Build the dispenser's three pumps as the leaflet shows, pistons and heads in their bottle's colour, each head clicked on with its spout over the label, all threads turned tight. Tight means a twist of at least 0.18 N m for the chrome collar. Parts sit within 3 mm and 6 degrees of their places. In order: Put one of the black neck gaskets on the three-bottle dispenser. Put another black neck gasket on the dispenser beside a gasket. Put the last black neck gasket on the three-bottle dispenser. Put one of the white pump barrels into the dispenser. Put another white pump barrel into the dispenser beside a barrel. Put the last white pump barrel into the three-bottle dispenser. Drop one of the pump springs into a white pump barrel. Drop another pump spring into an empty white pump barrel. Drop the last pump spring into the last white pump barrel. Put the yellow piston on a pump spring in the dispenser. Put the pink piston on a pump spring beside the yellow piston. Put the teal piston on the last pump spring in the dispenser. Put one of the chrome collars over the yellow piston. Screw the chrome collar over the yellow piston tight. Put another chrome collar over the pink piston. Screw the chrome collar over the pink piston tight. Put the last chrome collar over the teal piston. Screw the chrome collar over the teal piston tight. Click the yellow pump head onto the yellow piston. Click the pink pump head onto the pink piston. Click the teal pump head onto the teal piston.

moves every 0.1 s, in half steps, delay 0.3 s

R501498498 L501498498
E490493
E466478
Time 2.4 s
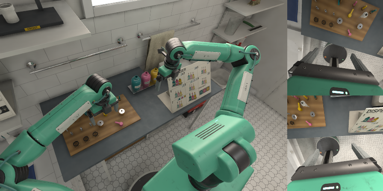C551 R539646385500600500576500565110e631606398 L467662342500600499576501564110e414621267

E440461
E426452
E436459
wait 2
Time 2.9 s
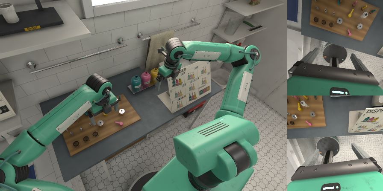C551 R539646385500600500576501565110e631606398 L467662342500600499576501564110e414621267

hold
hold
hold
hold
hold
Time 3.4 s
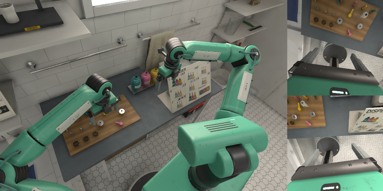C551 R539646385500600500576500565110e631606398 L468662342500600499576501564110e414621267

R501494496 L501496496
R501482496e496484501 L501484496e500486500
R501466496e496466501 L500466498e500470500
R501452496e496456501 L500452498e500458502
R501448496e496456501 L501448496e500456502
R498450498e496456501 L500448498e500456502
R498458498e496458501 L500458498e500460502
R500474498e497466504 L500474498e498470502
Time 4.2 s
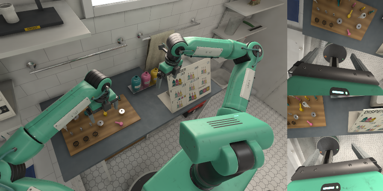C551 R540640384500600500576500565110e631600398 L467656342500600499576501564110e415615267

hold
hold
hold
hold
L501498496
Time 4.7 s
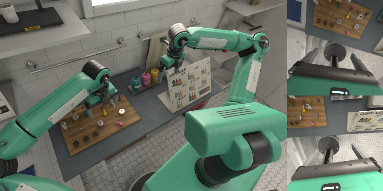C551 R539631384500600500576501565110e631590398 L468647342500600499577501564110e414606267

B500502504
B501509516
B503520533
B504530549
B504536560
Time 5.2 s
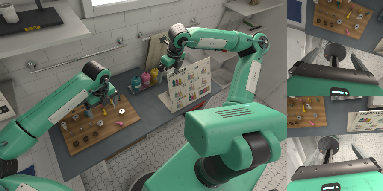C551 R539631384500600500576501565110e630591399 L467647342500600499576501565110e414606266

B503538564
B503536560
B503530550
B502521536
B501510519
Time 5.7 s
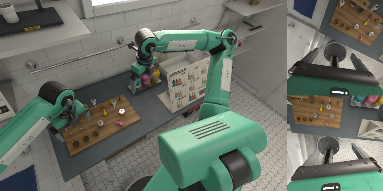C551 R503631368500600500562500578110e591590399 L440647313500600499563500578110e403606229

hold
hold
hold
hold
hold
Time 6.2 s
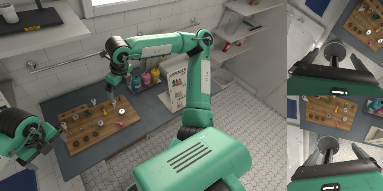C551 R485631355500600500553500585110e569591396 L428647294500600500554500584110e400606207

R492498493500508500460 L504498480
R488500498500520500460 L509498466
R481516497500530500460 L511498451
R475534495502534501464 L513498443
R472544493502536501500e471494498 L511498451
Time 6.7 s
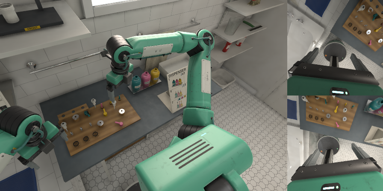C551 R485631356500600499555501583100e568590396 L429647293500600499554501584110e400606206

R472544493500538500500e471492495 L508498465
R471544495500538500500 L505498482
R472544496500538500500 L504500493
R472544496500538500500
R472544496501538503500
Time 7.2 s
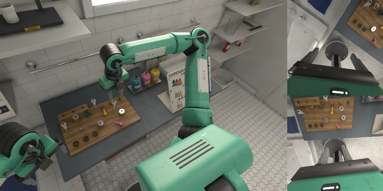C551 R478640355500600500578500562042e562589395 L432647282500600500554500584110e400607196

R473544494501538503500e468496496
R473542494502536501500e464494494
R473542494500536500500e462498495
R472544496500538500500e462502495
R472544496500538500500e460502494 L501498498
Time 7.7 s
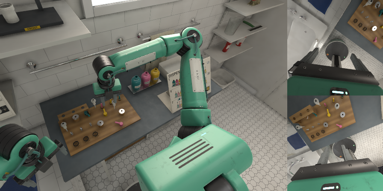C551 R470653355500600500595500531042e554588395 L432647281500600499554501584110e400607195

R473544494502538501500
R472544496501538503500
R472544496499538502500
R473544494500536500500
R472544496502536501500e454504488
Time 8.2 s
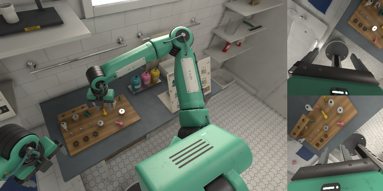C551 R462665354501600500600499496042e544588393 L432647281500600499554501584110e400607195

R472544496502538501500e457504487
R473544494499538502500e458524497
R472548496499538502500e459542507
R472550496500538500500
R472556496500536500500
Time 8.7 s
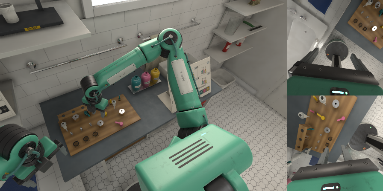C551 R454678353500600501592500462042e533590391 L432647281500600499554501584110e400607195

R472564496502536501500e454546500
R474578497502538501500e456562505
R476592498501536503500
R479602497499528502500
R486602497500520500500e461582504
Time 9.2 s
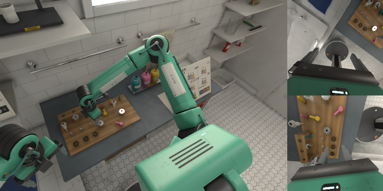C551 R446693352501600500573500432042e522599391 L432647281500600499554501584110e400607195

R495588497502512501500
R500566500
R501534498
hold
R503498499
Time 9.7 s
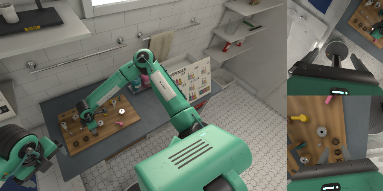C551 R441717351501600500556499417042e512617392 L432647281500600499554501584110e400607195

hold
hold
hold
R503496499 L503498499
L504496497
hold
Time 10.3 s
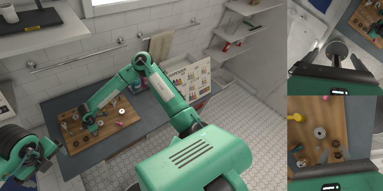C551 R441723351500600500555500417042e510620391 L432647281500600499554501584110e400607195

L503498499
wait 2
R504514497
R507530495497500501500
R506538497
R503534499
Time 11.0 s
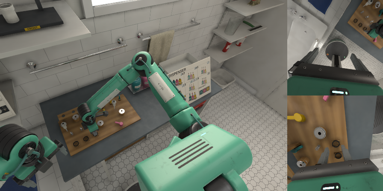C551 R441723351500600500555500417042e511620391 L432647281500600499554501584110e400607195

R501520498
hold
R501498498
R503498499500500500475
R503498499 L503498499
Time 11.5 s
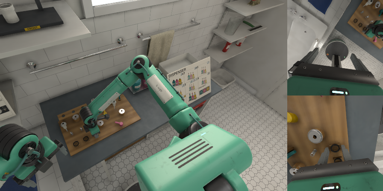C551 R442731351500600499555499417042e509625392 L432647281500600499554501584110e400607195

hold
hold
hold
hold
hold
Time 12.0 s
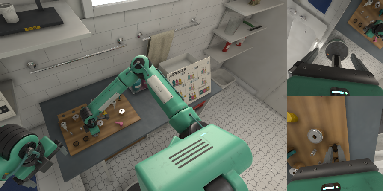C551 R442731351500600499555499417018e509625392 L432647281500600499554501584110e400607195

hold
hold
hold
R504468502
R510440510502498501500
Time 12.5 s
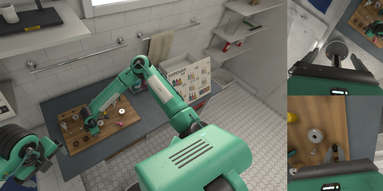C551 R442731351500600499555499417018e509625392 L432647281500600499554501584110e400607195

R528428532502492501500
R547436556500486500500e569464529
R560452574498484499500e591492541
R565468581498482499500e601516544
R569478586501480498500
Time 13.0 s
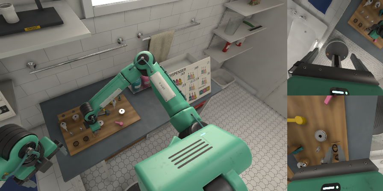C551 R444721354500600500557500418018e515619394 L432647281500600499554500584110e400607195

R567478585501480498500
R566476582500480500500
R566476582500480500500e601524519
R568476583500480500500
R568478583501480498500
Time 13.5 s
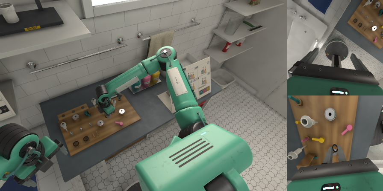C551 R461712376500600500571500429018e542619404 L432647281500600499554501584110e400607195

R567476585501480498500
R566476582500480500500
R566476582500480500500
R566476582503480499500e564506492
R566476582503480499500e556502490
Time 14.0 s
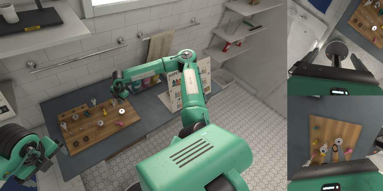C551 R479706399500600499583500444018e568624407 L432647281500600499554501584110e400607195

R566476582500480500500
R566476582500480500500
R566476582500480500500
R566476582501480498500
R565476581501480498500
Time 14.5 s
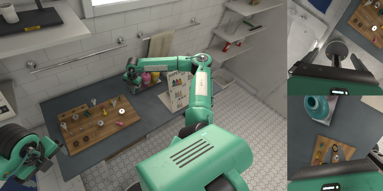C551 R497701422499600499592500460018e587627404 L432647281500600499554501584110e400607195

R565476581501480498500
R566476582500480500500
R565474581502480501500e505498498
R566476582502480501500e500494500
R566476582501480498500e493490501
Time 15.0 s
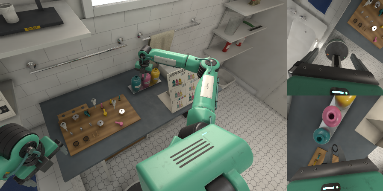C551 R514695445500600499598500478018e597630402 L432647281500600499554501584110e400607195

R565478581501480498500
R562492578503480499500
R557514570503482499500
R537536545500488500500
R515546518
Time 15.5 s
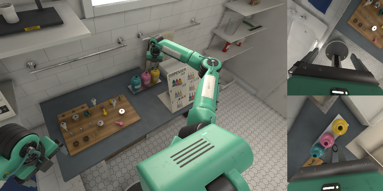C551 R532689468499600499600501496018e597629401 L432647281500600499554501584110e400607195

R504532502
R499508497503500499500
hold
hold
hold
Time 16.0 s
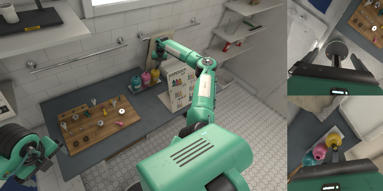C551 R540697479499600499600501505018e593631403 L432647281500600499554501584110e400607195

hold
hold
R498496495
hold
hold
hold
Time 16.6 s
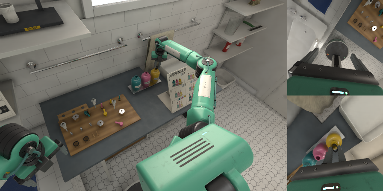C551 R540697479500600500600501505018e594631403 L432647281500600499554501584110e400607195

R496506498
R494514499
R494516499502500501500
R496512498
R501506498
R502500496500500500522
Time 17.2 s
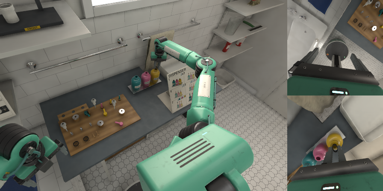C551 R539699479499600499600501505018e593631403 L432647281500600499554501584110e400607195

hold
hold
hold
hold
hold
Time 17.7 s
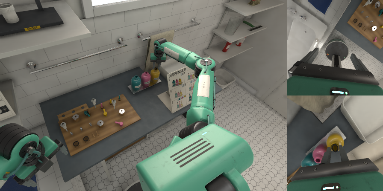C551 R539701479499600500600501505028e592631403 L432647281500600499554501584110e400607195

R495470493
R486448481500504500500
R466458454500510500503
R447484427500516500500e511494497
R435502416500518500500e509496496
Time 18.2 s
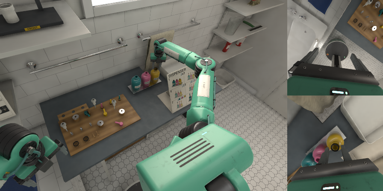C551 R538699479499600500600501505040e593631403 L432647281500600499554501584110e400607195

R431506414500518500500e501494498
R432508412500518500500
R434508413499518502500
R434510413499518502500
R432510412500518500500
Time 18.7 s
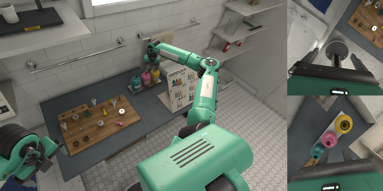C551 R524695461499600500600501492043e597630402 L432647281500600499554501584110e400607195

R431508414500518500500
R433508415497518501500e460482510
R435508416497518501500
R433506415500518500500
R434508413500518500500
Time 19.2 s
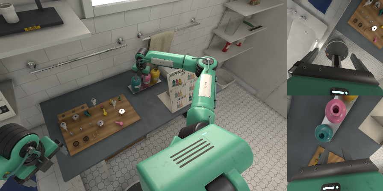C551 R506699438499600501597501475043e592629403 L432647281500600499554501584110e400607195

R434508413499518502500
R434508413499520502500e429484509
R433510415500520500500e425480507
R433508415500518500500e420482504
R434508413500518500500
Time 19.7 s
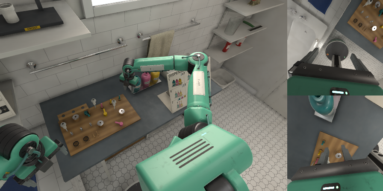C551 R488701416499600500591500459043e579625406 L432647281500600499554501584110e400607195

R434508413500518500500
R433510415499518502500
R431508414499518502500e406492489
R433508415500518500500e404490484
R433508415500518500500e404494479
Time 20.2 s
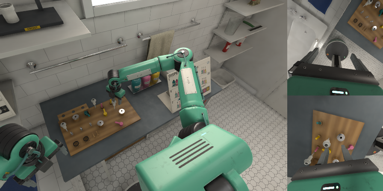C551 R470705393500600500583500444043e558621406 L432647281500600499554501584110e400607195

R436510414500518500500e404500475
R434508413499518502500e403504469
R433508415501518503500e406502464
R435510416502518501500
R435512416500518500500
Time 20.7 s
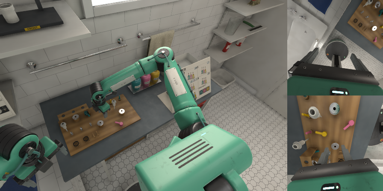C551 R452708370501600500572499430043e533619402 L432647281500600499554501584110e400607195

R438528422499518502500
R448544433499514502500
R470554458499508502500
R489552483e472532485
R499534497500502500500e486520492
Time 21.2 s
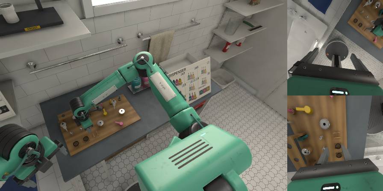C551 R434712348500600500559499419043e509621391 L432647281500600499554501584110e400607195

Re495508497
hold
hold
R503498499
hold
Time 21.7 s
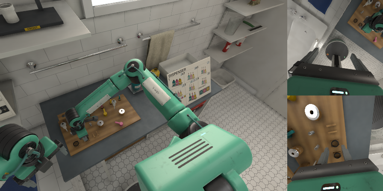C551 R429723342500600499555499417043e501627386 L432647281500600499554501584110e400607195

R504498500
R505498503
R504498502
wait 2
R503516499
R502534501
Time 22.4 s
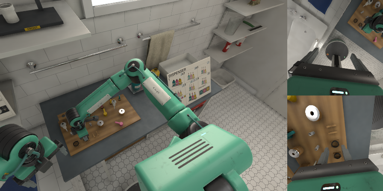C551 R430722343500600499555499417043e502627387 L432647281500600499554501584110e400607195

R502542501
R503536499
R503520499
hold
R501498498
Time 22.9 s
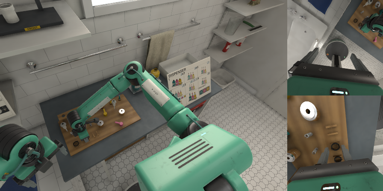C551 R430730343500600499555499417043e501631386 L432647281500600499554501584110e400607195

R503498499499500502475
hold
R503498499500500500500
hold
R501500498500500500497
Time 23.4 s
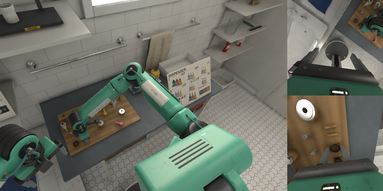C551 R430731343500600499555499417027e501633386 L432647281500600499554501584110e400607195

hold
hold
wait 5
R503468504500498500500
R509438512500496500500
R528426536502490501500e541454525
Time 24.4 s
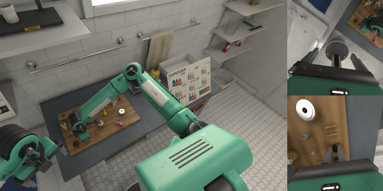C551 R430731343500600499555499417016e501633386 L432647281500600499554501584110e400607195

R548436558500482500500e562458537
R560452577500476500500
R564468586500474500500
R567476590500474500500
R567476590500472500500
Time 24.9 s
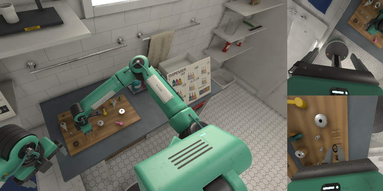C551 R435718350500600499562500421016e510624392 L432647281500600499554500584110e400607195

R568474588501472498500e585494529
R566476587501474498500e583494523
R566476587500474500500e583498519
R566476587500472500500e585500515
R566474587500472500500
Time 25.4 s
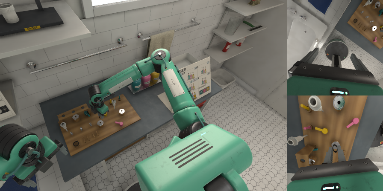C551 R452711374499600499579500439016e535621403 L432647281500600499554501584110e400607195

R566474587501474498500
R566474587501474498500
R566476587501472498500
R566476587500472500500e565504497
R566474587502474501500
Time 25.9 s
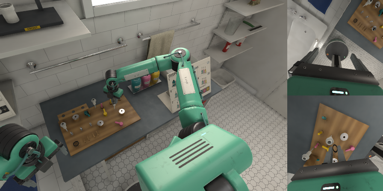C551 R470705398499600499592500461016e559622407 L432647281500600499554501584110e400607195

R565474584502474501500
R564476586501472498500
R564476586501472498500
R566474587501474498500e533504493
R566474587500474500500e526500494
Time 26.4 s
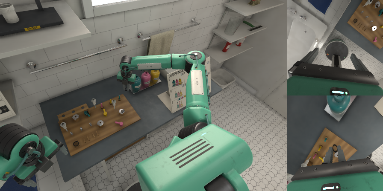C551 R487698422499600500599501485016e578624406 L432647281500600499554501584110e400607195

R564474586502472501500
R564474586503472499500
R565476584501472498500
R563492580500474500500
R558512573502478501500
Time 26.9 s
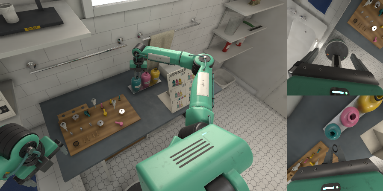C551 R505692446499600499599501510016e588626404 L432647281500600499554501584110e400607195

R537534548503484499500
R516546520
R504532502e486498504
R501510498e489494503
hold
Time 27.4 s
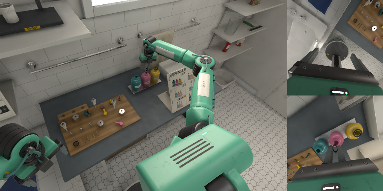C551 R520694466499600500595501531016e589629404 L432647281500600499554501584110e400607195

hold
hold
hold
R500496496
hold
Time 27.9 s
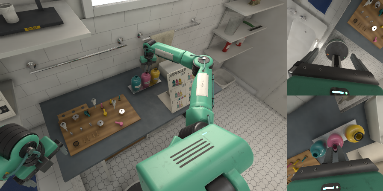C551 R520698467499600500595501532016e588629404 L432647281500600499554501584110e400607195

R500494496
hold
hold
hold
R501512498
R501524498
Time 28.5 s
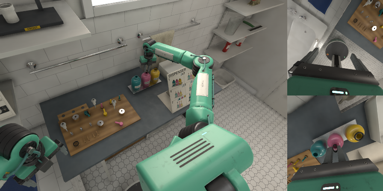C551 R520698467499600500595501532016e589629404 L432647281500600499554501584110e400607195

R502518496
R502504496500500500524
hold
hold
R499496497
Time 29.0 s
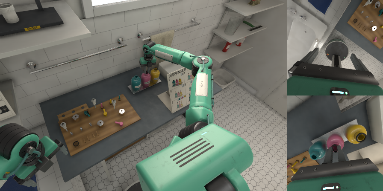C551 R520701467499600500595501532018e588629404 L432647281500600499554501584110e400607195

hold
hold
hold
R496470491
R487448479500504500500
